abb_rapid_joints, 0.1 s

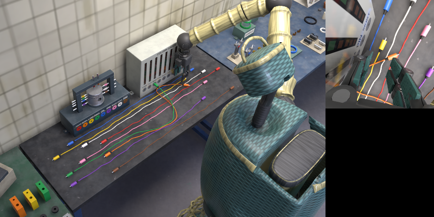R joints 131 45 27 112 -73 -54 131, 683 -341 903, 1 -3 -100, -100 -9 -1, 42. Torso joints 642. Base. Camera -266 881 2312, 44 -51 -74, -70 -71 7
MoveAbsJ [131.2,45.2,26.6,111.7,-73.5,-53.9,130.5], vmax, fine, tool0;
g_MoveTo 42.3;
Set_torso [641.6];
Set_base [0.0,0.0,0.0];

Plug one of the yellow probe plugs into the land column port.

MoveAbsJ [130.4,45.0,24.8,111.3,-73.9,-52.0,135.9], vmax, fine, tool0;
Set_base [0.1,0.0,0.0];
